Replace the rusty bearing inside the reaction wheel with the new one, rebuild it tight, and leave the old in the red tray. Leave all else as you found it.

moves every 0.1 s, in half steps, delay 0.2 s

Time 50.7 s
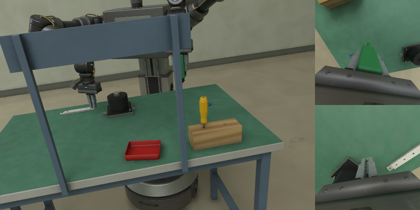C524 R399631558500600499405501531008e348530581 L515587532500600500405500532042e573500543

R407500561500466500500e426492577
R413508559500466500500
R416520557500468500500
R437530542500474500500e447540564
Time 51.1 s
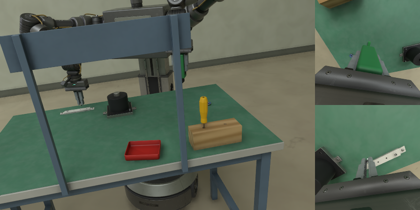C524 R380630571500600500400500506008e332529597 L515587532500600500405500532042e573500543

R466538521502484501500e471550532
R487532506502492501500e491532506
Re497512501
R503502499
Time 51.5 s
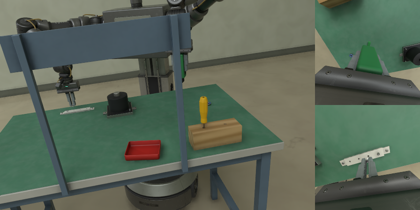C524 R369637578501600500400501490008e325537605 L515587533500600500405500532042e573500543

hold
hold
hold
R500506500
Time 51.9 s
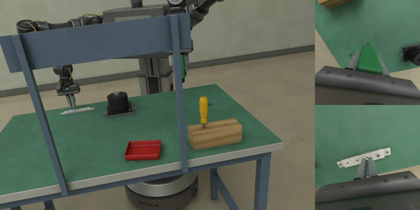C524 R369638578500600500401500490008e325537605 L515587532500600500405500532042e573500543

R499510497
R500512500
R500510500
R500512500
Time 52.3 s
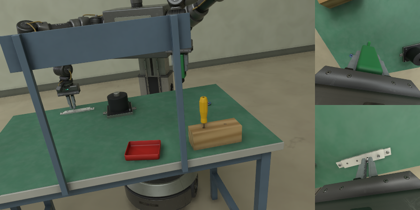C524 R369639578500600500401501490008e325538605 L515587532500600500405500532042e573500543

R500514500
hold
R499502502
hold
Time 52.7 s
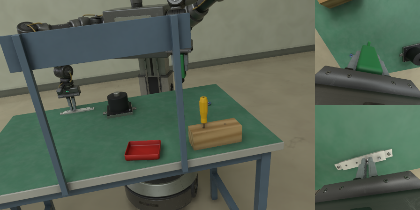C524 R369642578501600500401501490008e325540604 L515587532500600500405500532042e573500543

hold
hold
R500500500499500502510
hold
hold
